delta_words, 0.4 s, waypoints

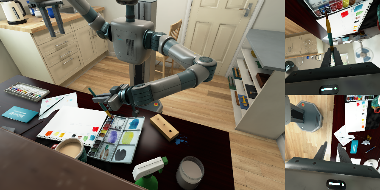R -424 233 757, 0 100 0, -42 0 -91, 45. L -210 456 512, -82 42 38, -42 0 -91, 13. Base. Camera 610, 1 64 76, 100 -1 0

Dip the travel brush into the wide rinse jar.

R right 0 L left 18 down 18 away 1 close 13 B500500500
